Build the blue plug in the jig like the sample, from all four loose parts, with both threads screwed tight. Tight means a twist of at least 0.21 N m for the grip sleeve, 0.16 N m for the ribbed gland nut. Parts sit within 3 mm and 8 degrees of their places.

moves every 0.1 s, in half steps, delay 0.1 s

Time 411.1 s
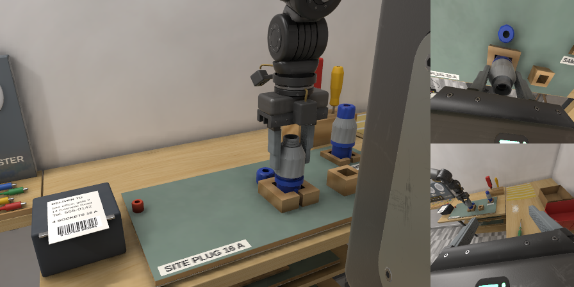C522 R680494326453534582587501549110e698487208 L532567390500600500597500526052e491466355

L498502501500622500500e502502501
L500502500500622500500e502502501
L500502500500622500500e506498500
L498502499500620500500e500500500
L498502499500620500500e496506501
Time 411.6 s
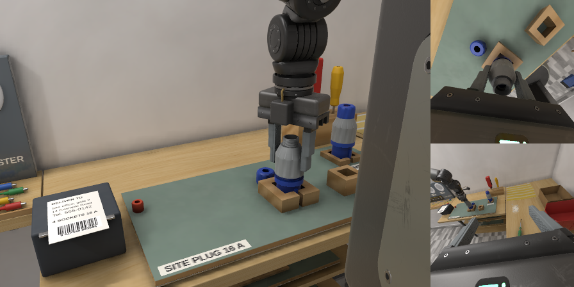C522 R680494326453534582587501549110e698487208 L532567390500600500566500425052e491466355

L498502499500622500500e496506501
L498502499500622500500
L498502499500622500500e506496500
L498504499500622500500
L498502499500614500500
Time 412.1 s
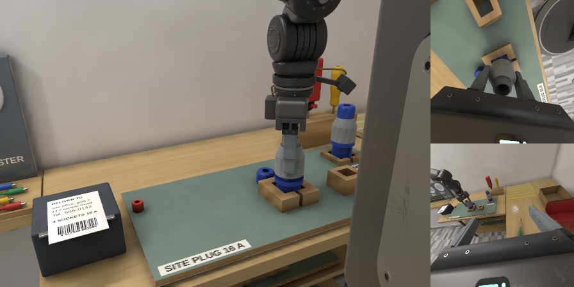C522 R680494326453534582587501549110e698487208 L532567390500600500464500407052e491465355

L498502499500572500500
L498502499500530500500
hold
hold
L500502500499498502510
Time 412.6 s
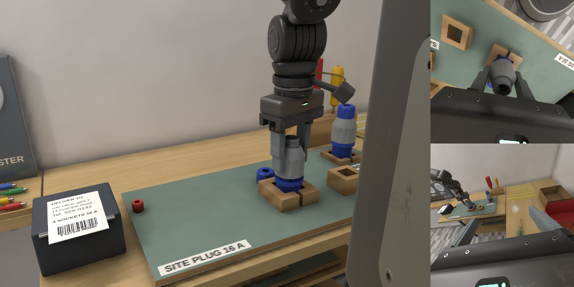C522 R680494326453534582587501549110e698487208 L532567390500600500420500440052e493463355

hold
hold
hold
L500500500501492498500
L500500500501452498500
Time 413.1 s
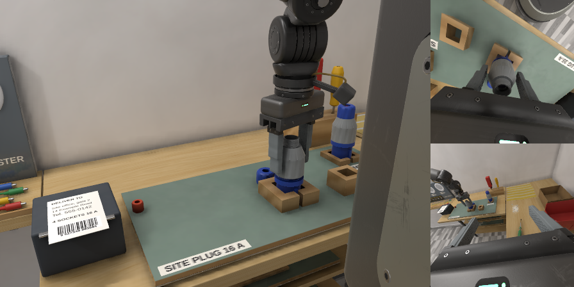C522 R680494326453534582587501549110e698487208 L532568390500600500421500439062e493463355

L500500500500406500500
L498500499500382500500
L498500501500380500500
L500500500500380500500
L500500500500380500500
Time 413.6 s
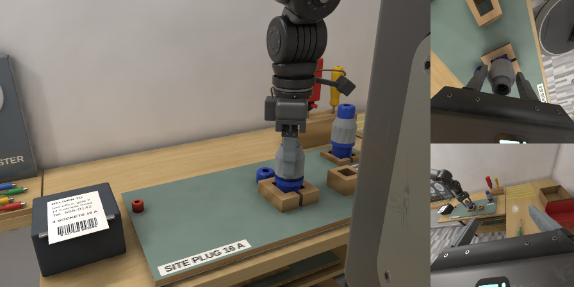C522 R680494326453534582587501549110e698487208 L532568390500600500486500401062e489468356

L500500500500376500500
L500500500500378500500
L500500500500378500500e496516501
L498500499500380500500e498506499
L500500500500378500500e500502500
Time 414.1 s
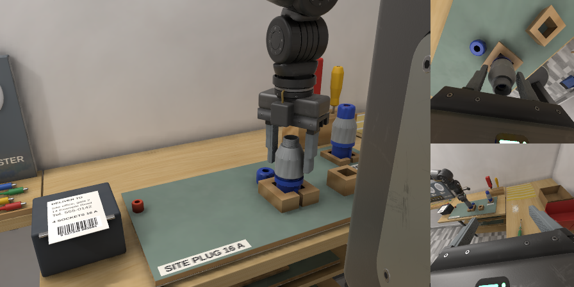C522 R680494326453534582587501549110e698487208 L532568390500600500582500443062e486475356

L500500500500378500500e500502500
L502498501500378500500e502498501
L500502500500380500500e502498501
L498500499500380500500e500498500
L498500499500378500500e500500500
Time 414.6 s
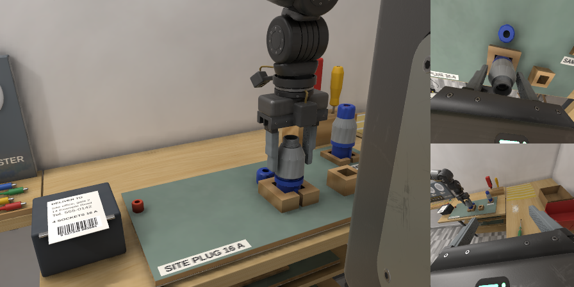C522 R680494326453534582587501549110e698487208 L532568390500600500589500546062e487476356

L500500500500380500500e498500501
L500500500500380500500e498502501
L500500500500378500500e498502501
L500498500500378500500e502494501
L498500499500376500500e500500500
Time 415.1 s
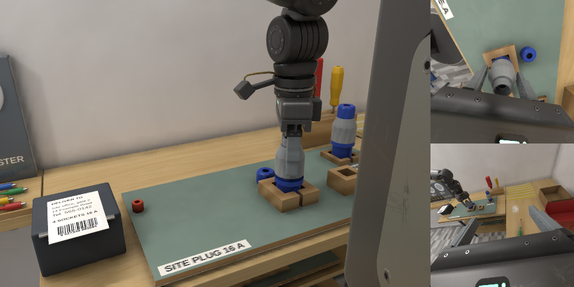C522 R680494326453534582587501549110e698487208 L532568390500600500499500600062e486476356

L500500500500378500500e498502501
L500502500500378500500e502498501
L500498500500380500500
Re500502500 L500500500501378498500e494516500
L498500499501386498484
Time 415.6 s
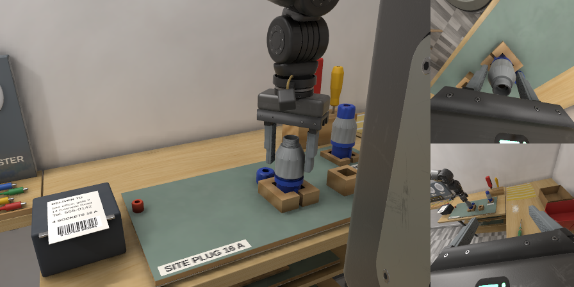C522 R680494326453534582587501549110e698487208 L532568390499600500410499544062e487476356

L498500499500428500500
hold
hold
hold
hold
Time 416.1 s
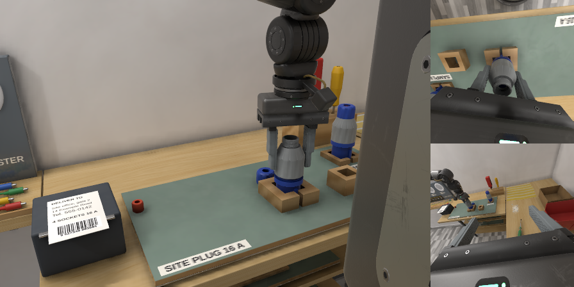C522 R680494326453534582587501549110e698487208 L532568390500600500400500491051e486479356

L500500500500508500500
L500500500500546500500
L500500500500588500500
L498500499500608500500e506470500
L498500499500612500500
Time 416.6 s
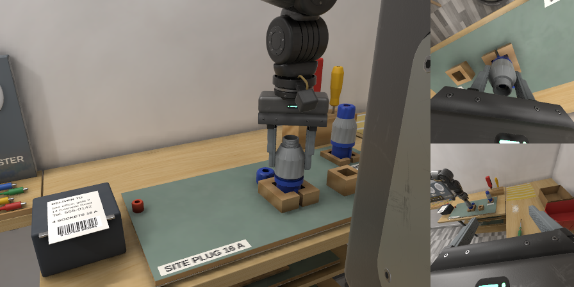C522 R680494326453534582587501549110e698487208 L532568390500600500406500533051e486478356

L498500499500612500500
L498500499500614500500
L500500500500616500500e513470497
L500500500499614502500
L498500499501614502500
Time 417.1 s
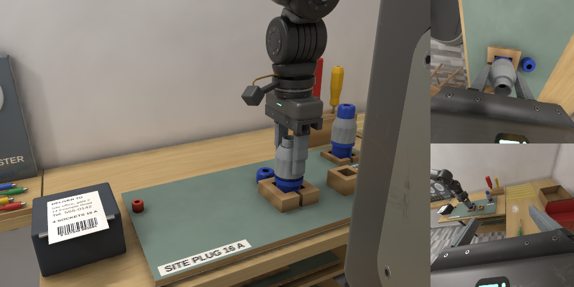C522 R680494326453534582587501549110e698487208 L532568390501600500479500598051e488470356

L498500499500614500500
L498500499500616500500e504492499
L498500499500614500500e500500500
L498500499500614500500e502502501
L498500499500614500500e500500500
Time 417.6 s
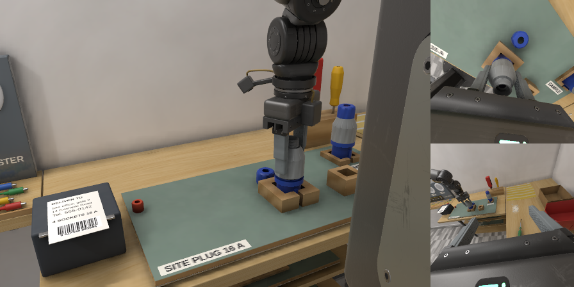C522 R680494326453534582587501549110e698487208 L532568390501600500573500568051e491467355

L498500499502614501500e502502501
L498500499502612501500e502502501
L498500499499614502500e502504501
L498500499499614502500
L500500500500616500500e500500500
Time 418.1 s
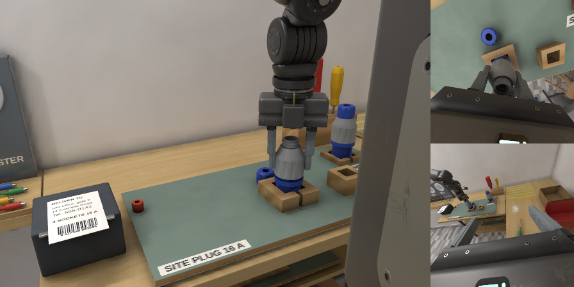C522 R680494326453534582587501549110e698487208 L532568390500600500596500472051e490467355

L500500500500614500500e496506501
L498500499500614500500
L498500499500614500500e504494499
L498500499500616500500e502504501
L498500499500614500500e500500500
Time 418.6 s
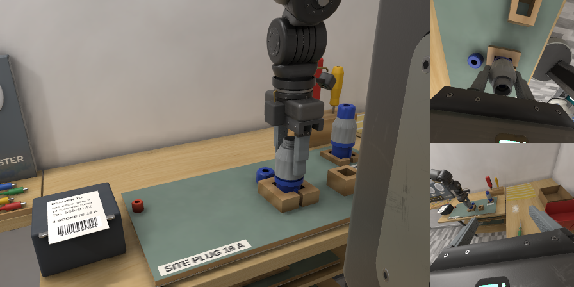C522 R680494326453534582587501549110e698487208 L532568390500600500525500403051e491466355

L498500499500614500500e502502501
L500500500500612500500e502504501
L500500500500604500500
L500500500500586500500
L498500499500558500500
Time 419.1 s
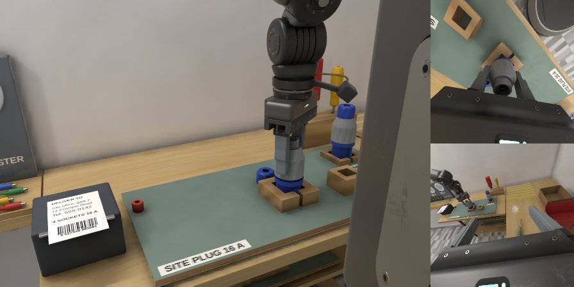C522 R680494326453534582587501549110e698488208 L532569390500600500434500425051e491466355

L498500499500528500510
hold
hold
hold
hold
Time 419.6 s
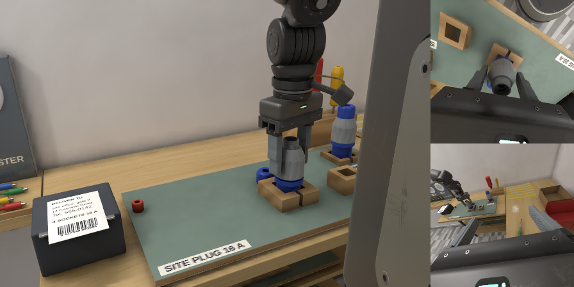C522 R680494326453534582587501549110e698488208 L532569390500600500421500439061e492464355

hold
L500500500500452500500
L500500500500402500500
L500500500500380500500
L500500500500378500500
L500500500500378500500
